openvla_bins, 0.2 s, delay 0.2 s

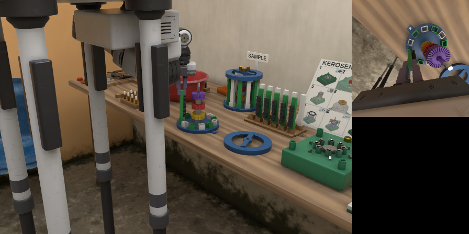R 23 -104 1413, 0 93 37, 99 -6 14, 11. Base. Camera 558, 0 -93 -35

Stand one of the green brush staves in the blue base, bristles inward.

128 128 128 128 128 127 78 128 128 128
